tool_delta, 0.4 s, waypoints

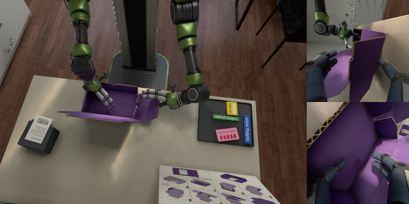R -200 994 416, 45 75 -49, 51 -66 -55, 61, tips 0 -36 144, 12 43 146, -12 42 147. L -5 948 412, -98 17 8, 17 99 -1, 99, tips 0 59 146, 12 -57 147, -12 -58 147. Base. Camera 1034, 2 92 39, 100 -2 0

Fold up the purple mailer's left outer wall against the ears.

R501497507498500500522t500478501i500500500m500500500 L499500500500500500501t500499500i500500500m500500500 B500500500
